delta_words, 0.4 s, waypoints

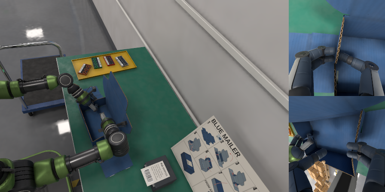R -68 833 454, -21 87 44, 41 49 -77, 45, tips 0 -32 130, 12 30 130, -12 30 131. L -139 891 634, 51 82 27, 46 0 -89, 4, tips 0 10 128, 12 -10 130, -12 -12 132. Base. Camera 913, 12 76 63, 99 -16 0

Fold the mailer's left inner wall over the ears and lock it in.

R left 3 down 9 near 2 tipleft 1 open 10t500499500i500510503m500510503 L left 36 up 69 away 26 tipnear 12 cw 2 tipleft 14 open 42t500522501i500479501m500480499 B500500500
